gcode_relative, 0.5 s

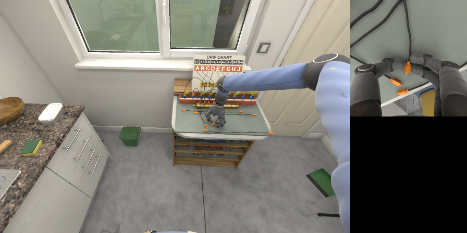R 873 -277 854, 1 0 -100, -63 -78 -1, 11, tips 0 -19 159, 15 13 160, -15 16 160. Base. Camera 138 -5 1709, 68 2 -73, 2 -100 0

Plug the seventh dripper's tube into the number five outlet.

G91 G1 X0.4 Y0.0 Z11.9 A0.0 B0.0 C0.0 S8.6
M100 (index) 0.0 -6.8 0.1
